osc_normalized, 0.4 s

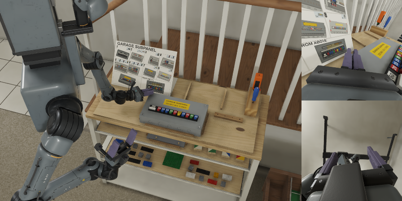R 240 -246 580, 38 0 92, 73 61 -30, 94. L 480 456 103, 95 23 -21, 24 -97 0, 8. Base. Camera 197 -1060 1625, 13 68 -72, 98 -21 -3

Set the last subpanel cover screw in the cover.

[0.000, 0.000, 0.000, 0.000, 0.000, 0.000, -1.00, 0.000, 0.000, -0.020, 0.000, 0.000, 0.000, 0.89, 0.000, 0.000, 0.000]
